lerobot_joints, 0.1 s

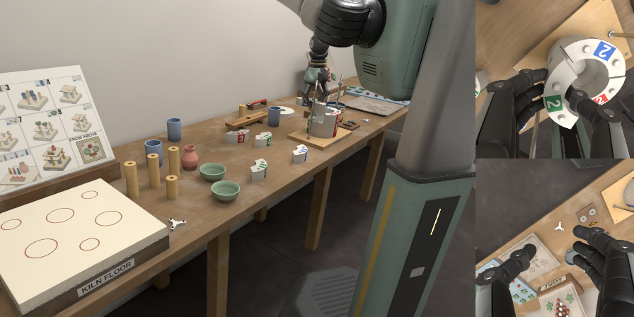R joints -28 138 27 105 -68 37 45, 501 -370 352, 0 0 -100, 0 100 0, 49, tips 0 -35 144, 23 33 146, 0 33 146, -23 33 146. L joints 109 14 -119 106 -59 12 -102, 472 32 152, -2 -4 -100, -21 -98 5, 21, tips 0 19 144, 23 -16 145, 0 -19 146, -23 -15 145. Torso joints 756. Base. Camera -717 753 536, 85 -29 -44, -30 -95 5
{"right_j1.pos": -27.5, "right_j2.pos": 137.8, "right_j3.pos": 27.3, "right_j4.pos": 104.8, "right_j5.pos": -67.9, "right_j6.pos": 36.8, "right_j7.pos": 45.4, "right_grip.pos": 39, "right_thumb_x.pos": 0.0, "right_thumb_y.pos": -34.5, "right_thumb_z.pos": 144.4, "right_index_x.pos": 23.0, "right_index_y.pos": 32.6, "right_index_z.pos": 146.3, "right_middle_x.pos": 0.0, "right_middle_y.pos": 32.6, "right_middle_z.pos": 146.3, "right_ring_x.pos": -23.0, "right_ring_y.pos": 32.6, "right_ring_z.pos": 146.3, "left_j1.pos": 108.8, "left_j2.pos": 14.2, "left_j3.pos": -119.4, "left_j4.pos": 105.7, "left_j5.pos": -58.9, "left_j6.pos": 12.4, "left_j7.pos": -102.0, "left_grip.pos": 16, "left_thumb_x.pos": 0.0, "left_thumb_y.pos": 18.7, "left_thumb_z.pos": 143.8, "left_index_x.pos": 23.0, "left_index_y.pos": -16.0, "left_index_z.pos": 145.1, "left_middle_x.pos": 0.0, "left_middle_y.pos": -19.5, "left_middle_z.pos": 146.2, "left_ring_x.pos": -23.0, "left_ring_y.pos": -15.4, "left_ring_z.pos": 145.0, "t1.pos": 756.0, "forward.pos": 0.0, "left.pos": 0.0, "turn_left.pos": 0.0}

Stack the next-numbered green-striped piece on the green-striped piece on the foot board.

{"right_j1.pos": -27.5, "right_j2.pos": 137.7, "right_j3.pos": 27.3, "right_j4.pos": 104.8, "right_j5.pos": -67.9, "right_j6.pos": 36.8, "right_j7.pos": 45.3, "right_grip.pos": 40, "right_thumb_x.pos": 0.0, "right_thumb_y.pos": -35.0, "right_thumb_z.pos": 144.5, "right_index_x.pos": 23.0, "right_index_y.pos": 33.4, "right_index_z.pos": 146.4, "right_middle_x.pos": 0.0, "right_middle_y.pos": 33.4, "right_middle_z.pos": 146.4, "right_ring_x.pos": -23.0, "right_ring_y.pos": 33.4, "right_ring_z.pos": 146.4, "left_j1.pos": 106.1, "left_j2.pos": 14.2, "left_j3.pos": -120.5, "left_j4.pos": 104.7, "left_j5.pos": -57.0, "left_j6.pos": 9.9, "left_j7.pos": -103.2, "left_grip.pos": 4, "left_thumb_x.pos": 0.0, "left_thumb_y.pos": -3.3, "left_thumb_z.pos": 133.8, "left_index_x.pos": 23.0, "left_index_y.pos": -3.2, "left_index_z.pos": 140.1, "left_middle_x.pos": 0.0, "left_middle_y.pos": -1.6, "left_middle_z.pos": 139.2, "left_ring_x.pos": -23.0, "left_ring_y.pos": -3.5, "left_ring_z.pos": 140.0, "t1.pos": 756.1, "forward.pos": 0.0, "left.pos": -0.1, "turn_left.pos": 0.0}
